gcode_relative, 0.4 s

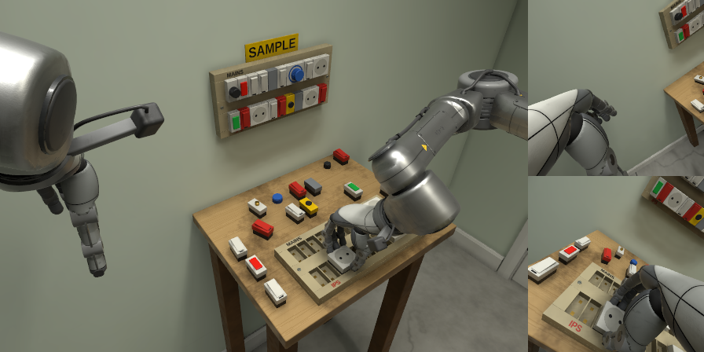R 454 -30 46, 1 7 -100, 100 0 1, 40, tips 14 22 134, 25 77 135, 6 78 135, -11 78 131. L 501 364 315, 0 0 -100, -100 0 0, 104, tips 9 10 133, 25 -112 135, 6 -113 135, -11 -113 131. Base. Camera 140 355 605, 67 -43 -60, -56 -83 -2

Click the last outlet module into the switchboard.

T1 G91 G1 X0.7 Y-0.3 Z-8.7 A0.0 B0.0 C0.0 S25.2
T1 M100 (thumb) 1.5 -3.7 2.1
T1 M100 (index) 0.9 2.8 1.1
T1 M100 (middle) 0.1 2.0 0.5
